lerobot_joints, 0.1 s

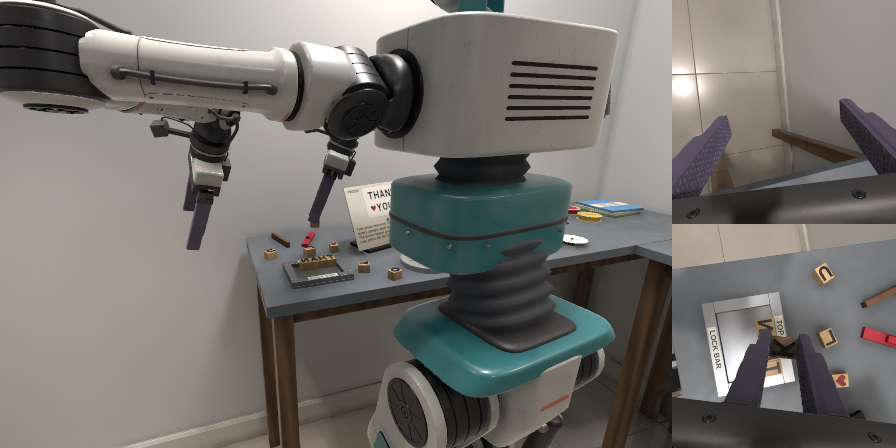R joints 81 1 -85 98 -112 79 31, 400 151 938, 21 31 -93, 90 -43 6, 27. L joints 42 97 -47 135 -117 75 136, 389 432 958, 41 23 -88, 91 -6 41, 115. Torso joints 374. Base. Camera -398 473 1174, 86 -41 -29, -43 -90 -1
{"right_j1.pos": 80.9, "right_j2.pos": 1.4, "right_j3.pos": -85.3, "right_j4.pos": 97.8, "right_j5.pos": -112.4, "right_j6.pos": 78.6, "right_j7.pos": 31.2, "right_grip.pos": 21, "left_j1.pos": 41.7, "left_j2.pos": 96.8, "left_j3.pos": -47.0, "left_j4.pos": 135.5, "left_j5.pos": -117.4, "left_j6.pos": 74.5, "left_j7.pos": 135.6, "left_grip.pos": 90, "t1.pos": 374.3, "forward.pos": 0.0, "left.pos": 0.0, "turn_left.pos": 0.0}

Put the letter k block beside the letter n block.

{"right_j1.pos": 78.8, "right_j2.pos": -5.8, "right_j3.pos": -87.0, "right_j4.pos": 85.7, "right_j5.pos": -108.9, "right_j6.pos": 74.7, "right_j7.pos": 16.5, "right_grip.pos": 16, "left_j1.pos": 41.7, "left_j2.pos": 96.8, "left_j3.pos": -47.0, "left_j4.pos": 135.5, "left_j5.pos": -117.4, "left_j6.pos": 74.4, "left_j7.pos": 135.5, "left_grip.pos": 90, "t1.pos": 374.2, "forward.pos": 0.0, "left.pos": 0.0, "turn_left.pos": 0.0}
